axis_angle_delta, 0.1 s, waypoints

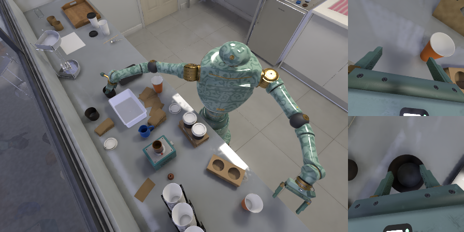R 94 -910 71, 0 -57 -82, -100 1 -1, 65. L 762 322 161, 67 -37 -64, -48 -88 0, 110. Base. Camera 898 -186 1199, -48 -12 -87, -15 99 -5

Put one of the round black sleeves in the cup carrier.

right position: 0.0 0.1 0.1; rotation: 0.22 0.97 -0.03 0.4; gripper: 6.6
left position: 0.0 0.0 0.0; rotation: 0.70 -0.22 -0.68 0.4; gripper: 11.0
base: 0.0 0.0 0.0
